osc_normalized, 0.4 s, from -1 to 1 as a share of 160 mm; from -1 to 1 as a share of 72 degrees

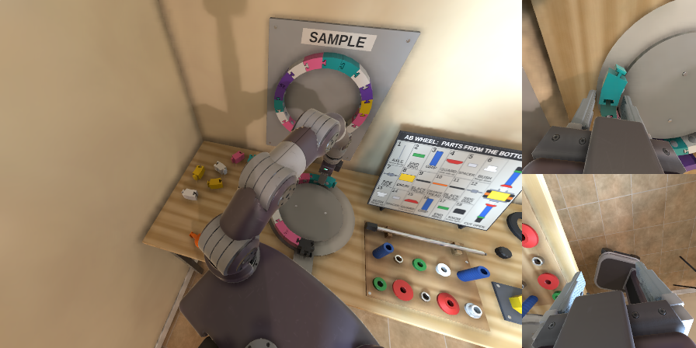R 198 -383 835, 0 0 -100, -90 -43 0, 94. L 558 165 779, 1 0 -100, -98 -20 -1, 47. Base. Head 40 54. Camera -2 46 1496, 45 38 -81, 64 -77 0

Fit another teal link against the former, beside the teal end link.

[-0.003, 0.001, 0.001, 0.000, 0.000, 0.000, -1.00, -0.125, -0.044, 0.136, 0.000, 0.001, -0.007, -0.01, 0.000, 0.000, 0.000, 0.000, 0.000]
